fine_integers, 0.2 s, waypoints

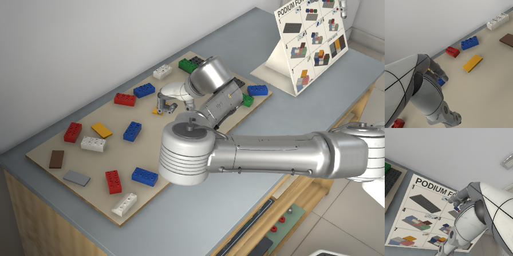R 610 -176 299, 0 0 -100, 100 0 0, 104, tips 9 -10 133, 25 112 135, 7 113 135, -11 113 131. L 583 393 82, 0 0 -100, -87 -49 0, 50, tips 11 -6 134, 16 -97 135, 7 -47 80, -11 -44 71. Base. Camera -295 985 979, 60 -45 -66, -54 -84 9
61004,-17624,29921,-22190,-22210,33,10370,876,-996,13307,2490,11224,13492,653,11267,13535,-1139,11307,13135,58307,39306,8159,-27065,15873,-26,5021,1124,-561,13370,1571,-9693,13487,654,-4712,8003,-1088,-4355,7143,0,0,0

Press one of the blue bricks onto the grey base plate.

60978,-17645,29928,-22206,-22216,20,10370,877,-993,13308,2491,11221,13493,655,11266,13535,-1140,11305,13136,51570,48128,8053,-27650,14850,-41,5041,1110,-572,13369,1576,-9767,13479,656,-4750,7930,-1089,-4329,7077,28,-12,-1
